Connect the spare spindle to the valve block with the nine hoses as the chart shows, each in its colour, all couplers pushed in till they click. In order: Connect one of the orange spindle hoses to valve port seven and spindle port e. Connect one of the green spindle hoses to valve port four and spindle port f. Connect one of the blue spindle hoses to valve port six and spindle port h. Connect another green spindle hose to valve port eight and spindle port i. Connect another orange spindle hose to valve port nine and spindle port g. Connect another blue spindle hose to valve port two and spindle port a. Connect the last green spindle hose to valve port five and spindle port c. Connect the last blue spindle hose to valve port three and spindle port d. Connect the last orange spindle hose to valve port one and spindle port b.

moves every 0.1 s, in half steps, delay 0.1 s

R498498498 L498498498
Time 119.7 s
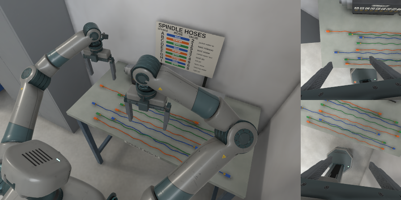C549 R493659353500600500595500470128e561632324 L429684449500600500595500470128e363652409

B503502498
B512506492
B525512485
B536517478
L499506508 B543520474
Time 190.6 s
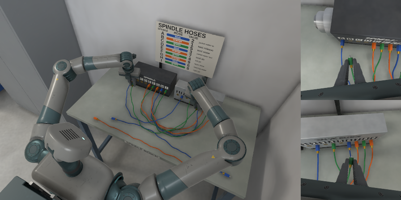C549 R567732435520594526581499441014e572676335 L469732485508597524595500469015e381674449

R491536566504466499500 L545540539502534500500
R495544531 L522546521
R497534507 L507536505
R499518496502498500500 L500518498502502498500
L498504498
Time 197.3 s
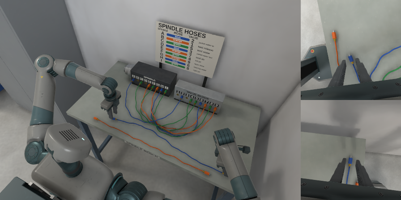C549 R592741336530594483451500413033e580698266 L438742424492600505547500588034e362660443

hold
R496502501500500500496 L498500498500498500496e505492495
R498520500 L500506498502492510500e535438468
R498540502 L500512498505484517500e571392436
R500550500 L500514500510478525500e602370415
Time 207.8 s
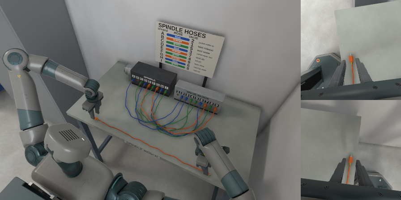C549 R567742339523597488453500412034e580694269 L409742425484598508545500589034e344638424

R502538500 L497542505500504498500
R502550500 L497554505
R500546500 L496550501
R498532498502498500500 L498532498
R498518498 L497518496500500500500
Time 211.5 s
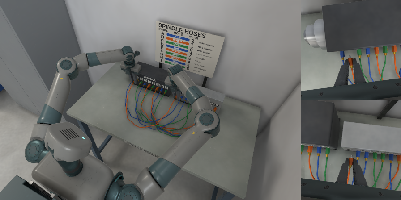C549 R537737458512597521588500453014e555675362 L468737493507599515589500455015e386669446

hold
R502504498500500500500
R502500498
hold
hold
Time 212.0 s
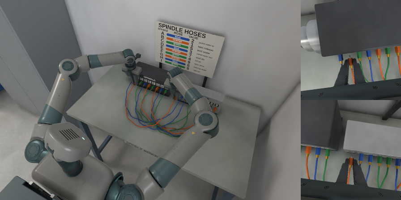C549 R537741459512597522589500454014e556676362 L468741494508598516589500454015e386670446

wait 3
L500496498
hold
hold
R502496502 L502498502
R506496509 L505498507
R509496517500498500500 L508498515
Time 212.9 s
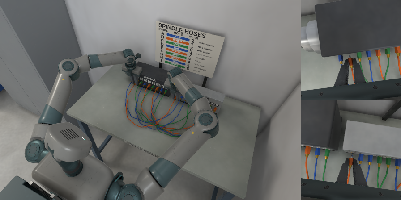C549 R538740459512597522589500454014e555676362 L469740494508598515589500454015e387670446

R509498521 L511498520
R510498523 L512498524
R512500524 L514496524
R512500524 L512498522
L511498520
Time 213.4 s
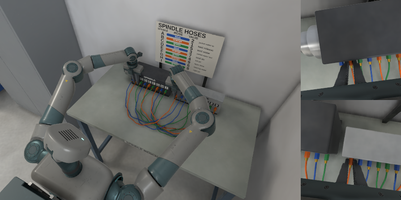C549 R539740463511597521589500455014e553678366 L471740498507599514589500454015e392673446

R504500510 L505498507
R500500502 L500498500
R500500500 L500498498
hold
hold
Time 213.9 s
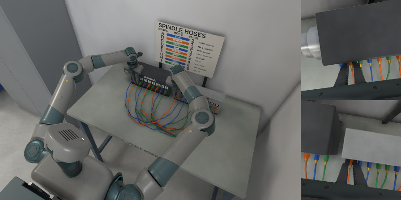C549 R539740463511597522589500455014e553677366 L471740498507599515589500454015e391672446

hold
R500498498500500500500 L500498498500500500500
hold
hold
hold
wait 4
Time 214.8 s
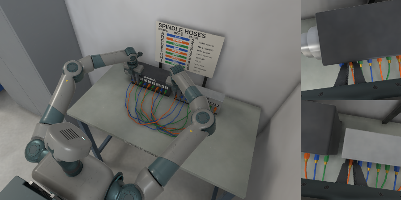C549 R539740463511597521589500455014e553677365 L471740498507599515589500454015e391672446

R498498498500500500515 L498498498500500500515
R498498498500500500505 L497498496500500500505
hold
hold
hold
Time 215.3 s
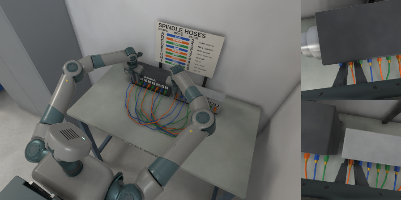C549 R539740463511597521589500455019e553677365 L470740498507599515589500454020e391672446

R499482496502500500500 L500482498500500498500
R497458496 L499458496
R493426479 L489424484
R485400456 L474398462
R478390427 L453388437502500500500e444432479
R468394402500500500540 L438394417502500500540e423428476
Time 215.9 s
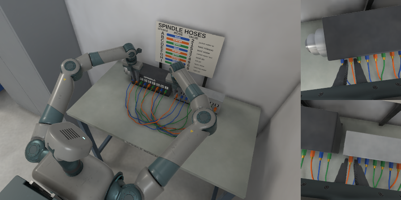C549 R538728459511597522589500455019e554670360 L468728494508599515589500454020e385664444

R467414394 L431414410e415434475
R469434396 L433434412
R473456411 L443456424
R478472429498500500500 L456472440
R484486452e508486474 L469486458
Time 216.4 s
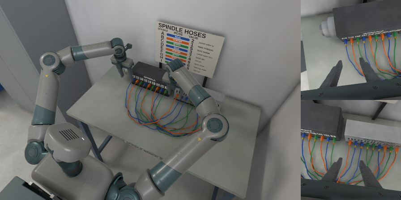C549 R532712438511597523589500455059e560662346 L455712477509598516589500454060e368653439

hold
R496496490
hold
hold
hold
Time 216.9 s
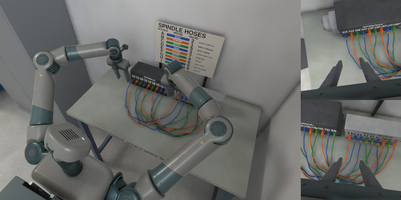C549 R530711434511597522589500455059e560660344 L453711474508598516589500454060e366652439

hold
hold
hold
hold
hold
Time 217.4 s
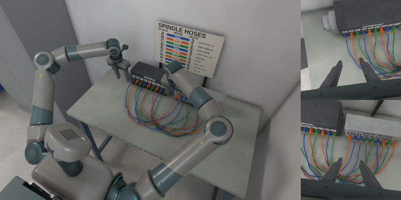C549 R530711434511597522589500455059e560660344 L453711474508598515589500454060e366652439

hold
hold
hold
hold
hold
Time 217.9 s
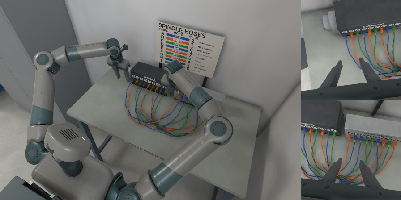C549 R530711434511597522589500455059e560660344 L453711474508598515589500454060e366652439

done
